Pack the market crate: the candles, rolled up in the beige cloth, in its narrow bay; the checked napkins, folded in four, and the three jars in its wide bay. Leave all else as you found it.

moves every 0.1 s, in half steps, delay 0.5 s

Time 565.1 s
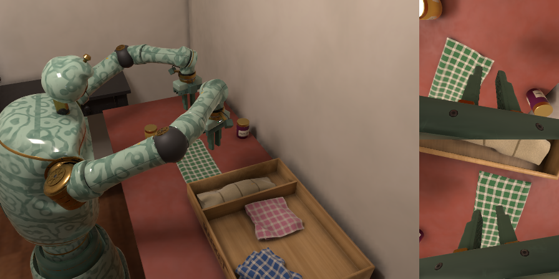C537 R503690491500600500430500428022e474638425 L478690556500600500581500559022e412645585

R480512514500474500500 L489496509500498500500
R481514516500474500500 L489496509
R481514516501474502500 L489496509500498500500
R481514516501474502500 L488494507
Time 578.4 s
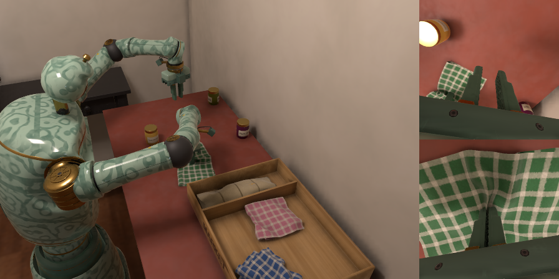C537 R480726511500600500535500406004e476656440 L465685567500600500576500565022e399642594

hold
hold
hold
hold
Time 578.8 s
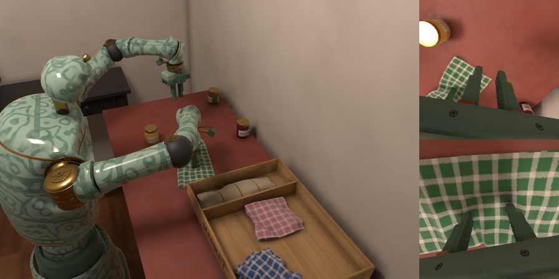C537 R480726511500600501535501406052e476656440 L465685567500600500576500565022e399642593

R500494500
R500486500
R498478501
R499474498
R504462495
R511448491
R513438490
R512438488
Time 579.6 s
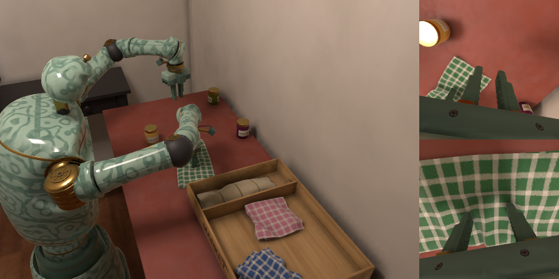C537 R480724511500600500535500406052e476654440 L465685568500600500576500565022e399642594

R512440488
R513444490
R508464493
R501484497
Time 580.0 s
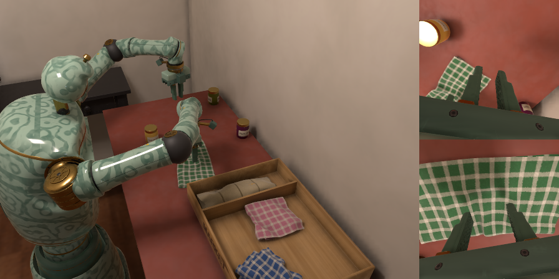C537 R482714510500600500536501407052e475649438 L465685567500600500576500565022e399642594

hold
R500500500
hold
hold
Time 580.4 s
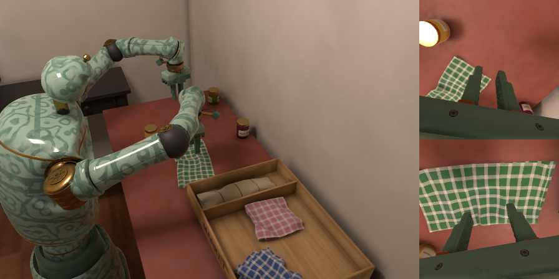C537 R484704508500600500536501407052e474643436 L465685567500600500576500565022e399642594

hold
R499500498
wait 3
R489514504499504498510
R478530506499508498500
R472538507500510500500
